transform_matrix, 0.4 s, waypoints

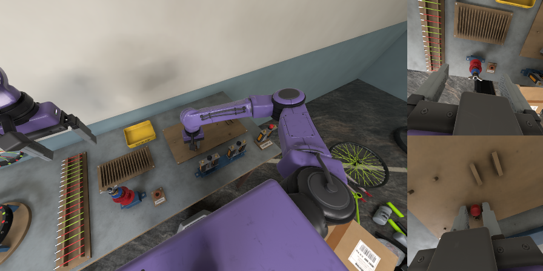R 463 -155 18, -1 0 -100, -23 -97 0, 28. L 442 201 312, 0 0 -100, 0 -100 0, 94. Base. Head -27 55. Camera 115 -33 626, 52 -26 -82, -45 -89 0
right matrix: 0.973 -0.229 -0.006 0.463 -0.229 -0.973 0.001 -0.155 -0.006 0.001 -1.000 0.018; gripper: 0.028
left matrix: 1.000 -0.001 0.000 0.442 -0.001 -1.000 0.000 0.201 0.000 0.000 -1.000 0.312; gripper: 0.094
base: 0.000 0.000 0.000
head: -0.470 0.953

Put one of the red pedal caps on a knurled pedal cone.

right gripper: 0.010
left matrix: 1.000 0.000 0.000 0.443 0.000 -1.000 0.000 0.201 0.000 0.000 -1.000 0.312
